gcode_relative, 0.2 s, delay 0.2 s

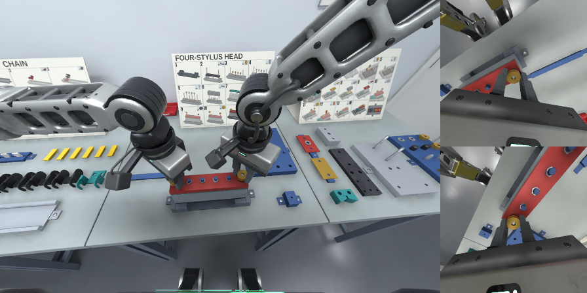R 316 -57 986, 0 0 -100, 61 79 0, 25. L 300 113 986, 0 0 -100, 61 79 0, 27. Base. Head 0 48. Camera 119 0 1310, 67 0 -74, 0 -100 0

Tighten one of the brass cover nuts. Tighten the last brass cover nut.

T1 G91 G1 X0.0 Y0.0 Z0.0 A0.0 B0.0 C-1.5 S0.0
T2 G91 G1 X0.0 Y0.0 Z0.0 A0.0 B0.0 C-1.3 S0.0
